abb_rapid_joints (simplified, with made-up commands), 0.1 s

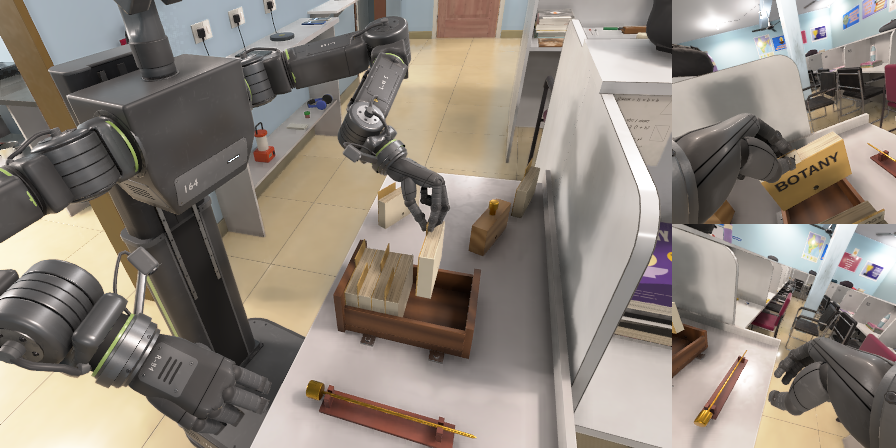R joints 104 87 -99 114 91 -46 34, 501 -329 211, 10 41 -91, 99 0 11, 16, tips 13 25 104, 20 54 105, 5 54 105, -8 34 56, -18 33 50. L joints 103 39 -108 121 33 -64 123, 555 47 189, 33 -41 -85, -94 -24 -25, 0, tips 13 -36 103, 20 -44 105, 5 -43 104, -9 -36 47, -18 -35 43. Torso joints 708. Base. Camera 736 -470 598, -46 66 -59, 85 52 -8
T_ROB_R: MoveAbsJ [104.1,87.3,-99.0,114.1,91.2,-45.7,34.4], v10, fine, tool0;
T_ROB_R: g_MoveTo 16.0;
T_ROB_R: Set_thumb [12.9,24.9,104.1];
T_ROB_R: Set_index [20.1,53.6,105.0];
T_ROB_R: Set_middle [5.0,53.5,105.2];
T_ROB_R: Set_ring [-7.9,34.1,55.7];
T_ROB_R: Set_little [-17.7,33.0,50.1];
T_ROB_L: MoveAbsJ [102.7,39.1,-107.9,120.7,32.6,-63.7,123.2], v10, fine, tool0;
T_ROB_L: g_MoveTo 0.0;
T_ROB_L: Set_thumb [13.4,-35.5,103.4];
T_ROB_L: Set_index [20.2,-44.0,105.3];
T_ROB_L: Set_middle [5.4,-43.3,104.1];
T_ROB_L: Set_ring [-8.5,-35.7,46.9];
T_ROB_L: Set_little [-18.0,-34.8,42.7];
Set_torso [707.6];
Set_base [0.0,0.0,0.0];

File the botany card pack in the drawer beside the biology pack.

T_ROB_R: MoveAbsJ [103.9,87.4,-99.2,114.3,91.0,-45.2,34.5], v10, fine, tool0;
T_ROB_R: g_MoveTo 16.2;
T_ROB_R: Set_thumb [12.8,24.9,104.1];
T_ROB_R: Set_index [20.2,53.5,105.0];
T_ROB_R: Set_middle [5.1,53.5,105.3];
T_ROB_R: Set_little [-17.2,33.1,49.6];
T_ROB_L: MoveAbsJ [99.5,36.5,-108.0,119.7,28.5,-65.2,125.9], v150, fine, tool0;
T_ROB_L: Set_thumb [18.8,-71.3,79.4];
T_ROB_L: Set_index [14.0,-22.7,93.4];
T_ROB_L: Set_middle [4.0,-27.1,93.8];
T_ROB_L: Set_ring [-8.7,-35.9,46.6];
T_ROB_L: Set_little [-17.7,-34.8,42.7];
Set_torso [710.1];
Set_base [0.0,0.1,0.0];
